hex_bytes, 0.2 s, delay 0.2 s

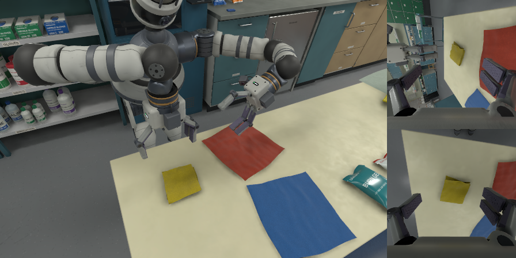R -60 419 385, 0 100 0, 85 0 52, 120. L 103 406 475, -74 50 -45, 43 86 26, 120. Camera 1343, 1 68 73, 100 -1 0

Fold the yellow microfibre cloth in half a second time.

done
